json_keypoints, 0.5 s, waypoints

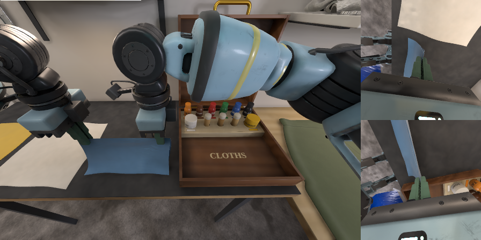R 431 53 102, 0 -1 -100, 100 1 0, 3. L 430 255 101, -1 -1 -100, 100 2 -1, 3. Base. Head 0 43. Camera 228 0 361, 73 0 -68, 0 -100 0
{"right": {"points": [430.8, 53.6, 222.0, 419.6, 52.7, 102.0, 442.3, 52.9, 102.0]}, "left": {"points": [431.0, 256.7, 221.2, 441.3, 255.4, 101.1, 418.5, 254.9, 101.4]}, "base": [0.0, 0.0, 0.000], "head": [-0.001, 0.752]}

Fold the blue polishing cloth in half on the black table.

{"right": {"points": [470.1, 54.0, 201.1, 458.1, 52.9, 81.0, 483.0, 53.1, 81.1]}, "left": {"points": [470.0, 256.2, 201.0, 482.7, 255.9, 81.0, 457.4, 255.4, 81.0]}, "base": [0.1, 0.0, 0.000], "head": [-0.001, 0.751]}
